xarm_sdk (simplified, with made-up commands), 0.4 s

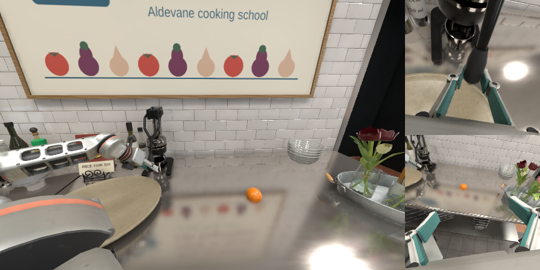R 365 -277 417, 59 68 -44, 81 -52 28, 144. L 420 661 100, 64 19 -75, 43 -89 14, 35. Camera 140 62 481, 71 63 -32, 66 -75 0
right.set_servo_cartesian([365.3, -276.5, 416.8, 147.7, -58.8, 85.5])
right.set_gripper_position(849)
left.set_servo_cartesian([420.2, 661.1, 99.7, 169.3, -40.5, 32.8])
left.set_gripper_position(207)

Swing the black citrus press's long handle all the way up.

right.set_servo_cartesian([364.5, -277.3, 416.9, 147.6, -58.8, 85.5])
left.set_servo_cartesian([366.9, 610.7, 177.1, 167.3, -27.8, 38.1])
left.set_gripper_position(187)
